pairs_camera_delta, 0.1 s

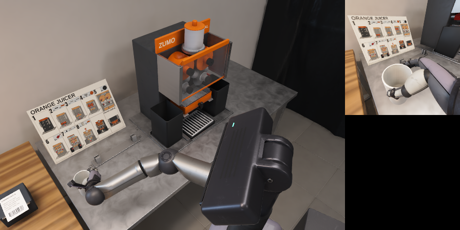R -376 275 1073, -70 34 62, 31 -64 70, 66, tips 13 2 105, 20 81 105, 5 80 105, -9 36 47. Base. Camera 1775, 0 -74 -68

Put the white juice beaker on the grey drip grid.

position x=+24 y=-13 z=+13 rotation rx=-0.8 ry=+1.1 rz=+0.3 grip=-15 thumb thumb_x=+1 thumb_y=+17 thumb_z=+0 index index_x=+0 index_y=-7 index_z=+1 middle middle_x=+0 middle_y=-7 middle_z=+0 ring ring_x=+0 ring_y=+0 ring_z=+1 | base forward=+0 left=+0 turn_left=+0.0
